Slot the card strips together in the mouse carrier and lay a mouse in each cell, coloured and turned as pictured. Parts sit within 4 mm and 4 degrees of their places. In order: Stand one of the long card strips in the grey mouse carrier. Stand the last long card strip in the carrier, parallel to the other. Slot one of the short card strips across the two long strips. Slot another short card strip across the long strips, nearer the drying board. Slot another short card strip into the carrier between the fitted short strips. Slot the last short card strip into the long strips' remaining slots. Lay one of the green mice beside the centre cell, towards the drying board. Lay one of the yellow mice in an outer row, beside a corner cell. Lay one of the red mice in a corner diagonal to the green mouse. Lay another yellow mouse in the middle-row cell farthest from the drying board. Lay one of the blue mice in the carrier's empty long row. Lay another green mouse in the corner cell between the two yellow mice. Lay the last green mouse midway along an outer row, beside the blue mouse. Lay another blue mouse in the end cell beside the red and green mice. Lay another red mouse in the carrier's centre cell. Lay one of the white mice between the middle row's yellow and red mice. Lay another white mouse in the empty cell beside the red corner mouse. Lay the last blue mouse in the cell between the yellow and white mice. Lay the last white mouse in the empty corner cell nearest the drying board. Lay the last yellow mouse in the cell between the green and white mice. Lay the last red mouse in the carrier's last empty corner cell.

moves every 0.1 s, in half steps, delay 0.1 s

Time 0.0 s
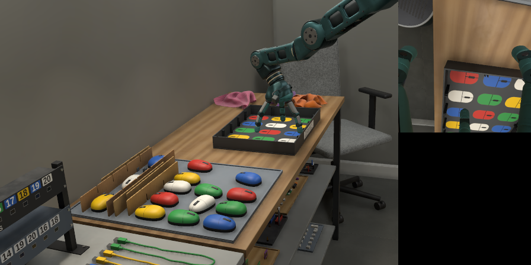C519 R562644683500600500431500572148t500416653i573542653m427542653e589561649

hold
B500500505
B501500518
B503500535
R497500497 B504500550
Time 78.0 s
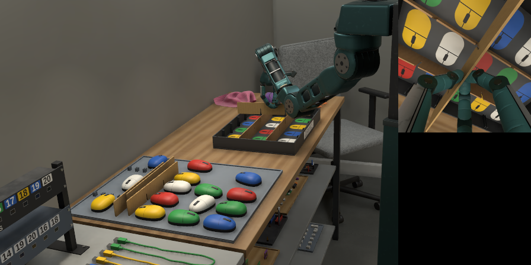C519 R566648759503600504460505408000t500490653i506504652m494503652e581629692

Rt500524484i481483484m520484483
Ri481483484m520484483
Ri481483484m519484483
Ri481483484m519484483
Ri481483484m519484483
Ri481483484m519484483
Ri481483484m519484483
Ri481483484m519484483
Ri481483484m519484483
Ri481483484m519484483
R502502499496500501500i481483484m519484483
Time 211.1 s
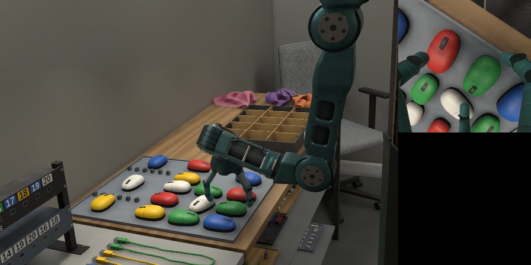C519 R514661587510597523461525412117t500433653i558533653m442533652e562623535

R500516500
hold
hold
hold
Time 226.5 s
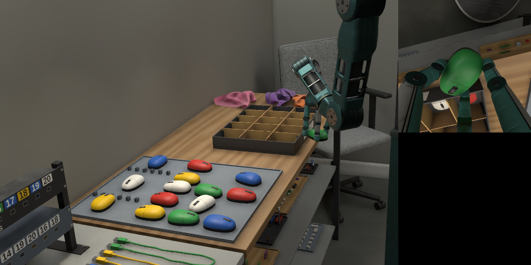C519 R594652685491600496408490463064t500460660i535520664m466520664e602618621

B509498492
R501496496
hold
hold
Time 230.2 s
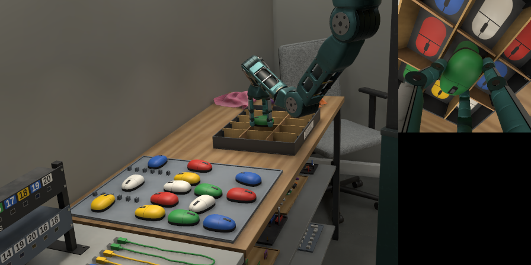C519 R551651728504600507463508407064t500460660i535520664m466520664e576616654

R501530497
R502540499i499500500
R500542500
R500540500t500504500m502499500
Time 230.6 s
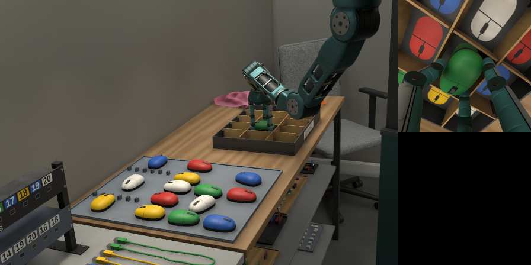C519 R551658727505600507463508407064t500459660i535520664m466520664e577618653

R499532498
R499524498
R500516500
R500512500
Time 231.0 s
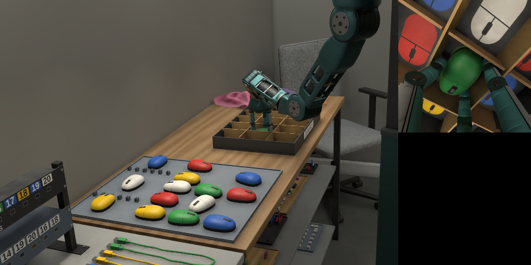C519 R551665727505600507463508407065t500459660i535520664m466520664e577618652

hold
R499504498500500500500
R500504500
hold
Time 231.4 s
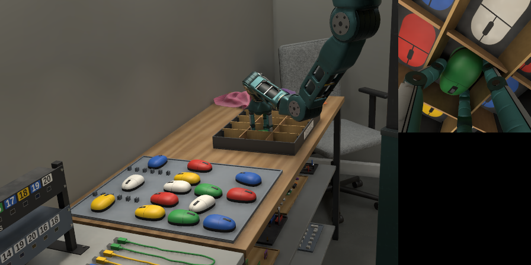C519 R551666727504600508463509408064t500459660i535520664m466520664e577619652

hold
hold
Rt500502500m501499500
Rt500499500
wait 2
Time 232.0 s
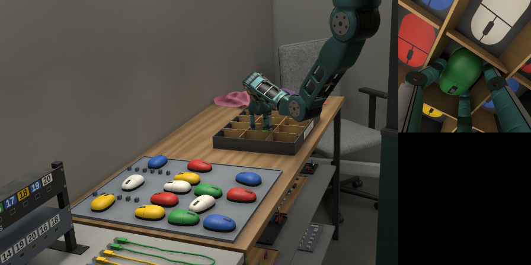C519 R551666727504600507462509408064t500459661i535520664m466519664e577619652

Rt500499500
Rm499500500
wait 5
R500498500
R500494500
R500490500
R500486500
R500482500
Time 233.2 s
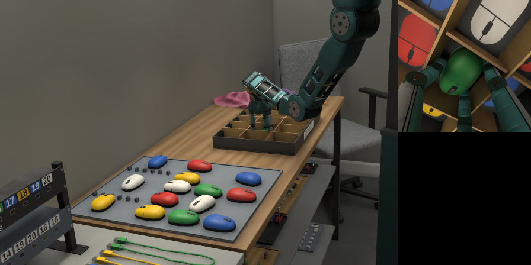C519 R551665727504600507462508408064t500459661i535520664m466519664e577619652

R500476500
R500468500
R500462500
R498460501
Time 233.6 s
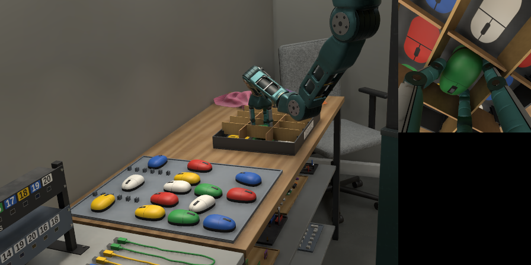C519 R552660727504600507462508408065t500458661i535520664m466520664e577618652

R497466499
R499480498t500499500
hold
hold
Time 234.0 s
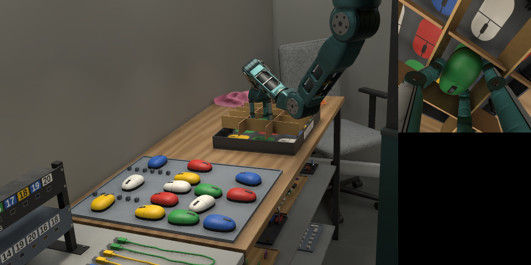C519 R552654728504600507462508408065t500458661i535520664m466519664e576617653

hold
R499502498
R501504497
R501504497
R499506498
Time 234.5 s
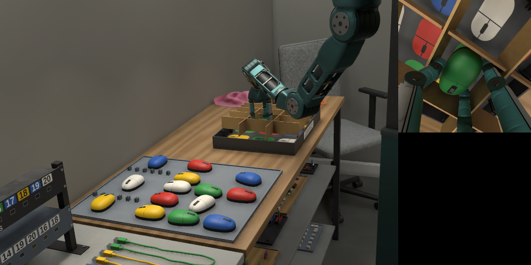C519 R552655727504600507463508408065t500457661i535520664m466519664e576617653

R499506498
R499506498
R499508498
R499510498
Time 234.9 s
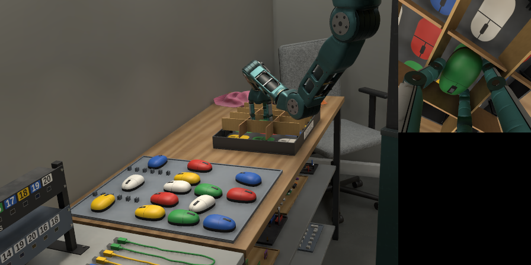C519 R552656727504600507462508408065t500457661i535520664m466519664e576617653

R499510498
R499512498
hold
hold
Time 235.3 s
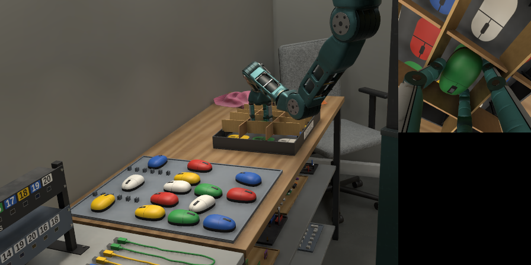C519 R552657728504600508462509408064t500458661i535520664m467519664e577618653

hold
R499504496
hold
hold
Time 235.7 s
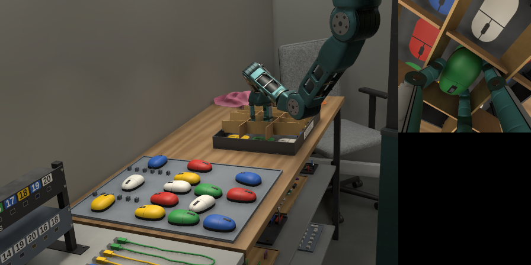C519 R552658728504600507462508408064t500458661i535520664m467519664e577618653

R499498496
R499496496
R497494497
R495494497
R495498497
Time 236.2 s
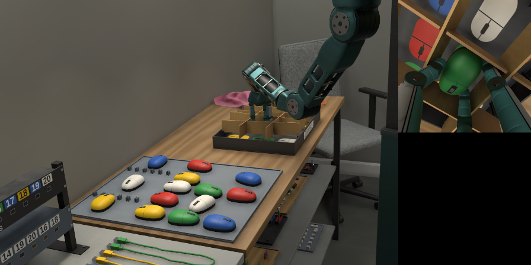C519 R552657728505600507462508408064t500458661i535520664m467519664e576617653

R495502497
R495504497
R497506497
R497508497
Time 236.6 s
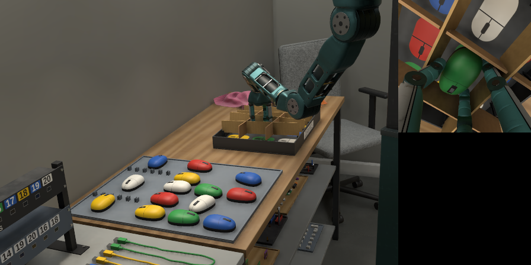C519 R551658728504600507462508408064t500457661i535520664m467519664e576617653

R497510497
R497512497
R499510496
hold
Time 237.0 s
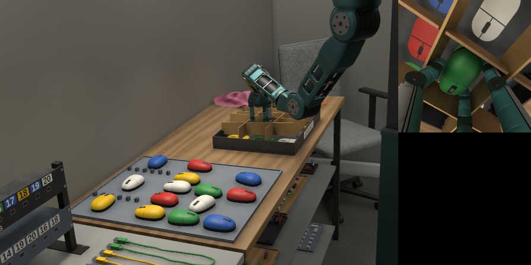C519 R551659728504600508462509408064t500458661i535520664m467519664e577617653

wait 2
R499498496
R499494496501496502500
R499492496501498504500
R501490496502500506500
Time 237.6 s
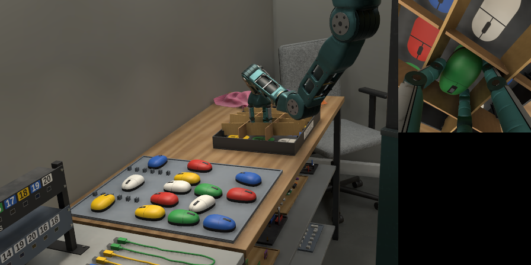C519 R551659728504600508462508408064t500458661i535520664m467519664e577618652

R499492498501502504500
R499496498503502501500
R499500498t500499500
R499504498500500500500
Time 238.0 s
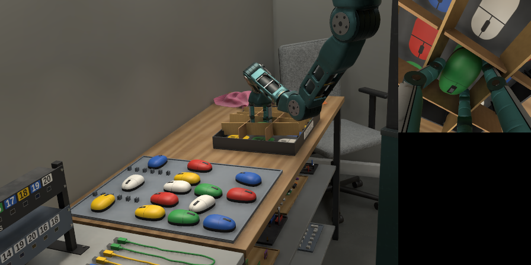C519 R551658727502600509460509409065t500457661i535520664m466519664e577618652

R499506498
R500508500
R500508500
R500508500
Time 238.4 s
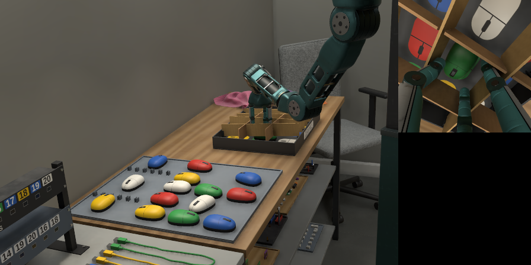C519 R551659727502600509460509409064t500457661i533519664m467519664e577618652

R500506500
hold
hold
Rt500503500
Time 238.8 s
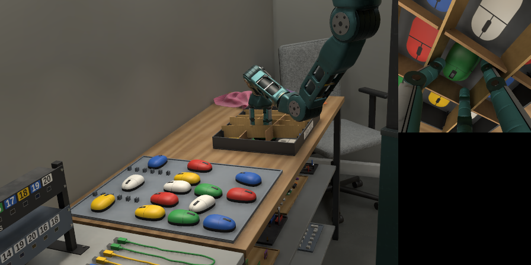C519 R551660727502600509460509409064t500457661i533519664m467519664e577619652

hold
hold
hold
hold
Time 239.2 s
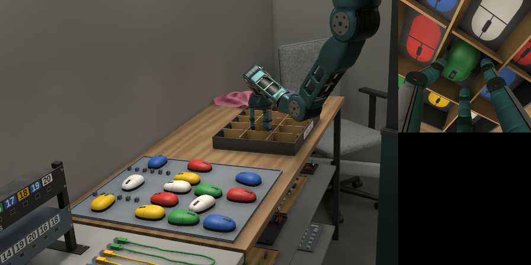C519 R551660727502600509460509409062t500459661i533519664m466519664e577619652

hold
hold
hold
hold
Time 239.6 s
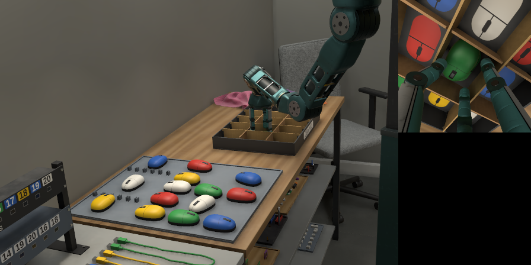C519 R551660727502600509460509409062t500459661i533519664m466519664e577619652

hold
hold
hold
hold
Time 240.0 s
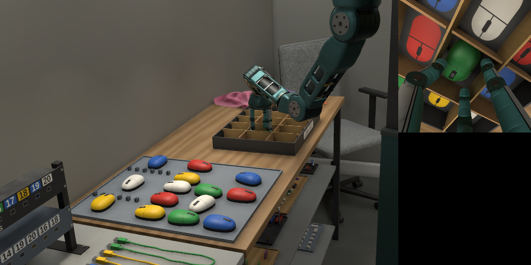C519 R551660727502600509460509409062t500459661i533519664m466519664e577619652

R502492499
R501484497499498498500
R499482498499498496500
R500482500499498496500
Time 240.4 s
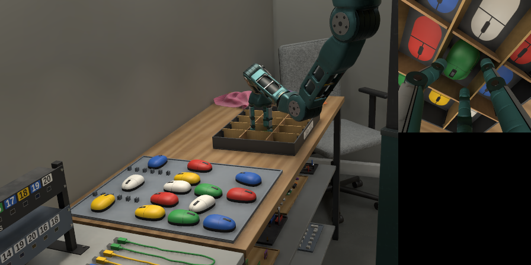C519 R551658727503600508461509408062t500459661i533519664m466519664e577619652

R500482500497496499500
R500482500497496499500
R500488500
hold
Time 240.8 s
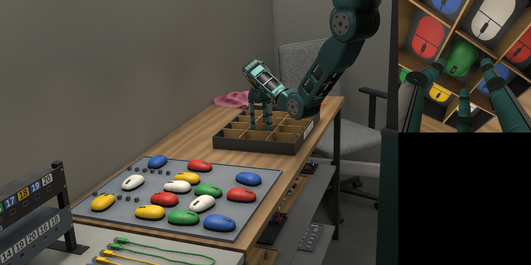C519 R551654727504600507463508407062t500459661i533519664m466519664e576617653

hold
Rt500522495
Rt500528493
Rt500528491
Rt500526487
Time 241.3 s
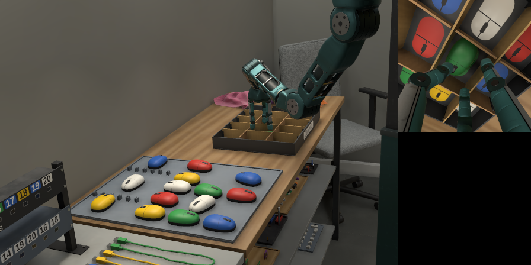C519 R551654727504600507463508407051t500477657i533519664m466519664e576617653

Rt500524485
Rt500522483
Rt500520481
Rt500517479
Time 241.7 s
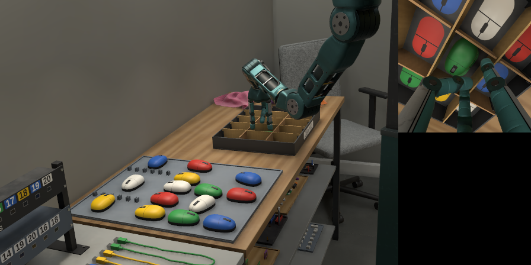C519 R551654727504600507463508407041t500508640i533519664m466519664e576617653

Rt500514482
Rt500507491
Rt500503494
Rt500501496
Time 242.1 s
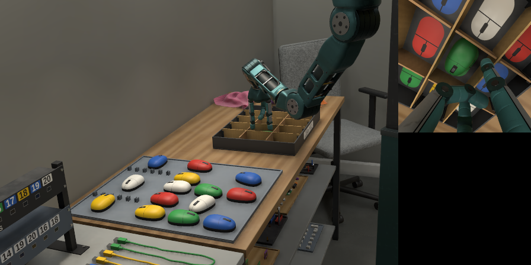C519 R551654727504600507463508407053t500527618i533519664m466519664e576617653

hold
Rt500501496
Rt500501496
Rt500501496
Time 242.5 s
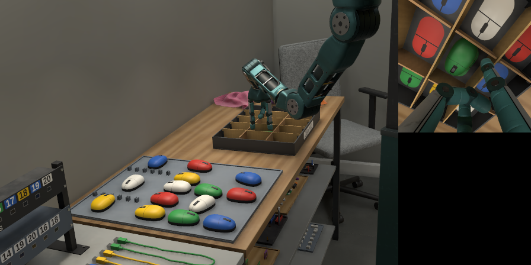C519 R551654727504600507463508407054t500528613i533519664m466519664e576617653

Rt500500496
Rt500500496
Rt500500496
Rt500500496
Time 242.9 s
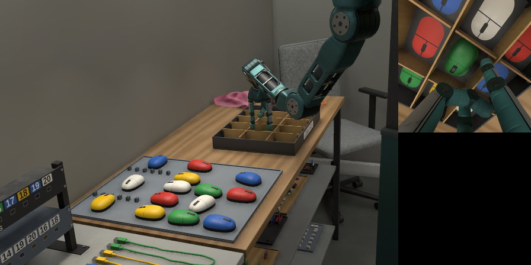C519 R551654727504600507463508407054t500529608i533519664m466519664e576617653

hold
R503500503t500500499
R510500518496502501500t500501501
R517498534493504504500t500501502
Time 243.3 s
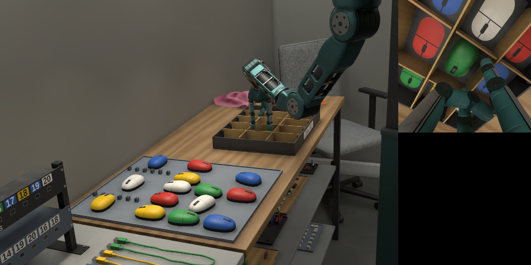C519 R552654727504600507463508407055t500529605i533519664m466519664e576617653

R522498543493506504500
R525498545493506504500
R522498543491504505500
R521498539493504504500
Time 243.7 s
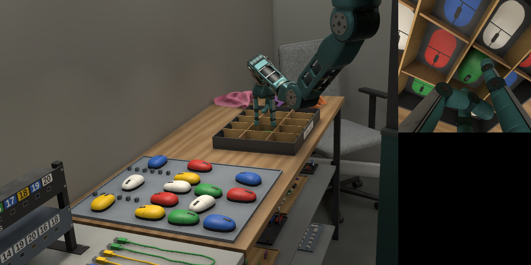C519 R556654736501600500459501409055t500530606i533519664m466520664e577612661

R512502524497502503500
R504506507
R500514500500500500500
R500520500
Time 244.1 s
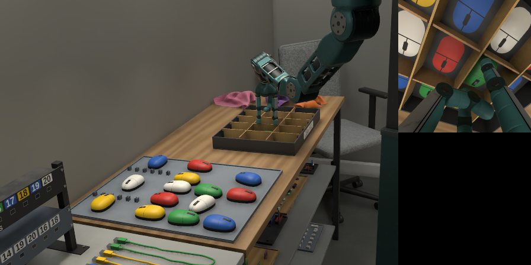C519 R559655740499600497458497409055t500530606i533519664m466520664e578608667

R500524500
R500526500
R500522500
R499516498
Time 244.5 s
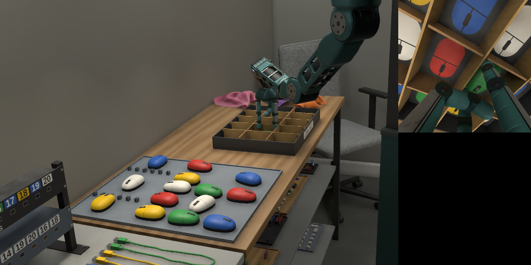C519 R559661741499600497458497409055t500530606i533519664m466520664e579608666

R499510498
R499506498
R497504499500496500500
R497502499500494500500
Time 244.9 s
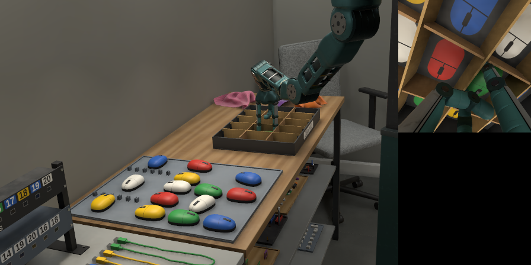C519 R559662740499600498458497409055t500530606i533519664m466520664e579609666

R497500497500492500500
R497498497500492500500
R497498497
R497500499
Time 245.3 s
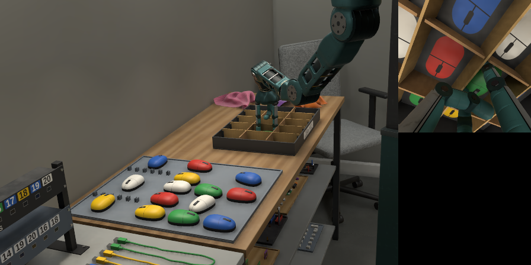C519 R558662740499600497464497407055t500530606i533519664m466520664e579609665

R497500499
R495500497
hold
R497500499
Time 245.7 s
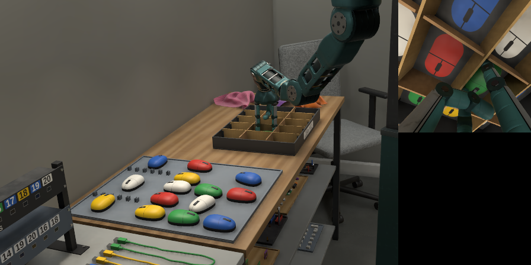C519 R557662739499600497464497407055t500530606i533519664m466519664e579610665

R497500497
R497500497
R497500497
R497500499
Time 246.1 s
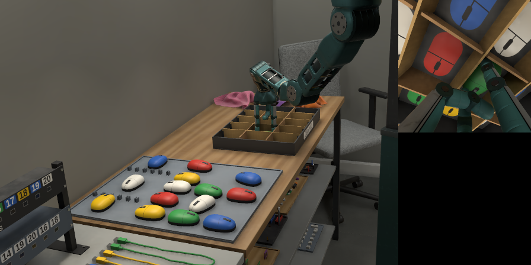C519 R556662739499600497464497407055t500530606i533519664m466519664e578610664

R497500499
hold
R501500502
R503500503
R503494501
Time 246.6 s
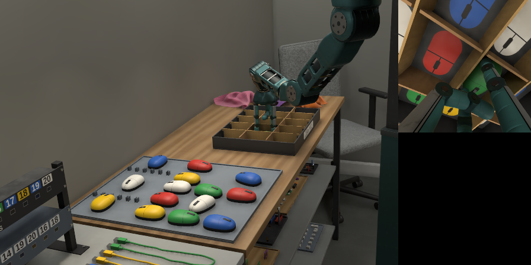C519 R556662739499600497464497407055t500530606i533519664m466520664e578610664

R500488500
R500480500
R500472500
R500468500
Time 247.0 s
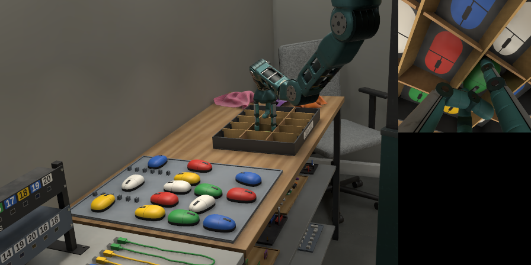C519 R556659739499600497464497407055t500530606i533519664m466520664e578609665

R499468496
R490480476506502498500
R481494454511502494500
R475500441512500492500
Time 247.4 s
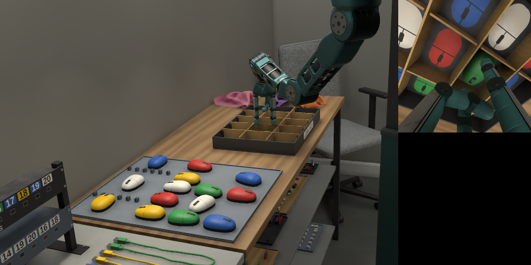C519 R556654737500600499463499407055t500530606i533519664m466520664e578610663

R476500445512500492500
R485500467507500496500
hold
hold
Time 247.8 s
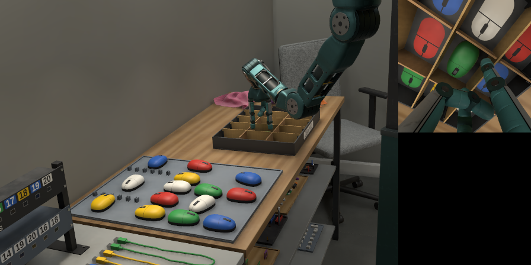C519 R551653727505600508463509408055t500530606i533519664m466520664e576617653

R501502502
hold
R499500498
R499500498
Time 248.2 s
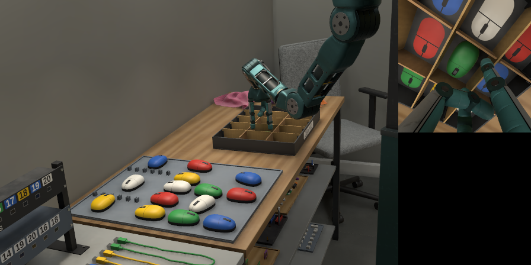C519 R551654727505600507463508407055t500530606i533519664m466520664e576617653

R499500498
hold
hold
R508500518497502503500
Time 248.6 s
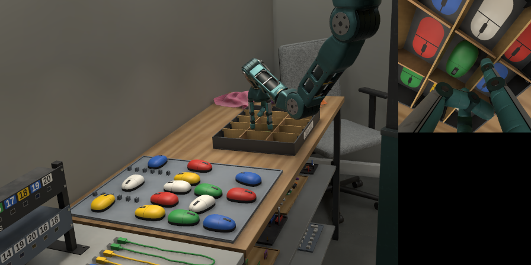C519 R551654727505600507463508407055t500530606i533519664m466520664e576617653

R516500537493504504500
R521500546491504505500
R523500545491504505500
R523500545492504507500
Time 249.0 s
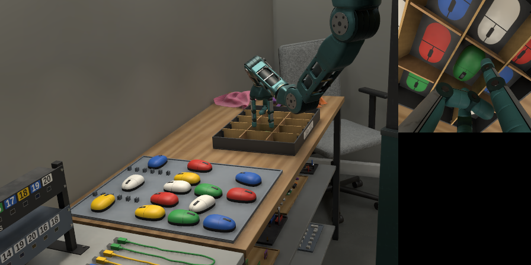C519 R554654733502600503461503408055t500530606i533519664m466520664e577613659

R519500540494506506500
R512502525497504503500
R503508510
R498518501
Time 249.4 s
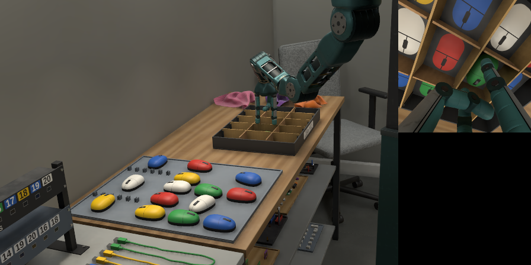C519 R558655741498600497458497409055t500530606i533519664m466520664e578607667

R499526498
R499532498
R500532500
R500526500
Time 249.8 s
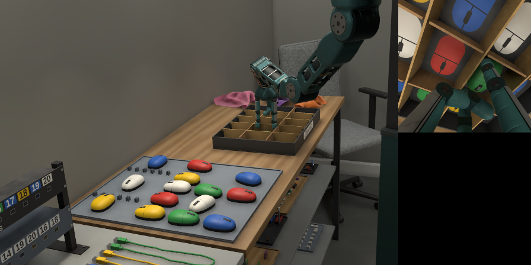C519 R558660741498600497458497409055t500530606i533519664m466520664e578608666

R500520500
R500514500
R499508498
R499502498500496500500
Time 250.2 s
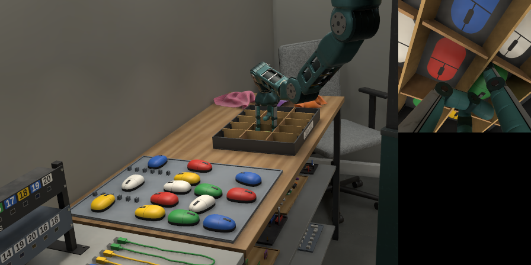C519 R558664741498600498458497409055t500530606i533519664m466520664e578608666

R497500499500494500500
R497500499
hold
R497500497
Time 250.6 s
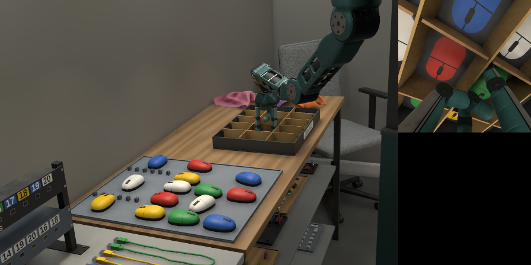C519 R557664741498600498460497408055t500530606i533519664m466520664e579609666

hold
R497500499
hold
R501500502
